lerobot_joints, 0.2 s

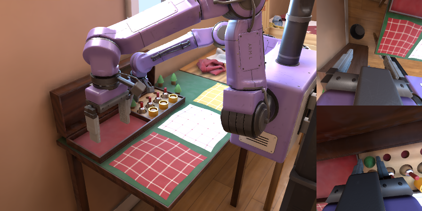R joints 111 -18 36 49 -26 -64 67, 636 65 52, 29 0 -96, 0 -100 -1, 40. L joints 170 -11 -51 113 40 -82 -32, 329 476 268, 0 0 -100, 0 -100 0, 94. Torso joints 650. Base. Camera -137 888 692, 52 -69 -51, -79 -61 0
{"right_j1.pos": 110.9, "right_j2.pos": -18.0, "right_j3.pos": 35.8, "right_j4.pos": 48.7, "right_j5.pos": -26.4, "right_j6.pos": -64.0, "right_j7.pos": 67.1, "right_grip.pos": 43, "left_j1.pos": 169.7, "left_j2.pos": -11.1, "left_j3.pos": -50.8, "left_j4.pos": 113.2, "left_j5.pos": 39.7, "left_j6.pos": -82.4, "left_j7.pos": -32.1, "left_grip.pos": 100, "t1.pos": 650.1, "forward.pos": 0.0, "left.pos": 0.0, "turn_left.pos": 0.0}

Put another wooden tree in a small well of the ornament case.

{"right_j1.pos": 113.3, "right_j2.pos": -17.4, "right_j3.pos": 36.5, "right_j4.pos": 50.5, "right_j5.pos": -25.5, "right_j6.pos": -64.8, "right_j7.pos": 67.4, "right_grip.pos": 43, "left_j1.pos": 169.8, "left_j2.pos": -11.2, "left_j3.pos": -50.8, "left_j4.pos": 113.2, "left_j5.pos": 39.6, "left_j6.pos": -82.4, "left_j7.pos": -32.2, "left_grip.pos": 100, "t1.pos": 650.2, "forward.pos": 0.0, "left.pos": 0.0, "turn_left.pos": 0.0}
